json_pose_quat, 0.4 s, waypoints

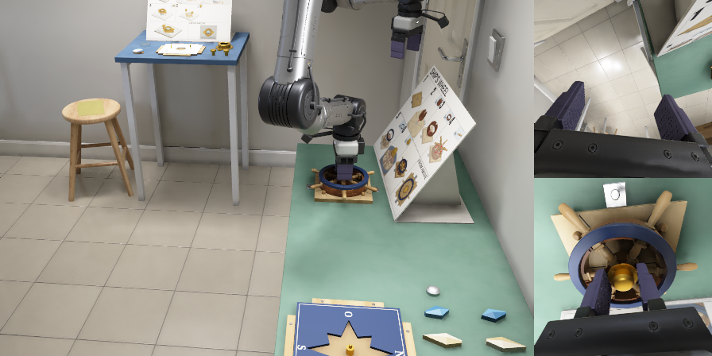R 133 -118 53, 0 0 -100, -7 100 0, 37. L 320 240 279, 0 -1 -100, -56 -83 1, 94. Base. Camera 28 -1455 770, -6 87 -49, 100 7 0
{"right": {"position": [0.133, -0.118, 0.053], "rotation": [0.001, -0.034, 0.999, 0.001], "gripper": 0.037}, "left": {"position": [0.320, 0.240, 0.279], "rotation": [0.003, 0.956, -0.293, 0.000], "gripper": 0.094}, "base": [0.000, 0.000, 0.000]}

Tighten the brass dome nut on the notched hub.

{"right": {"position": [0.134, -0.118, 0.053], "rotation": [-0.004, -0.478, 0.878, 0.002]}}
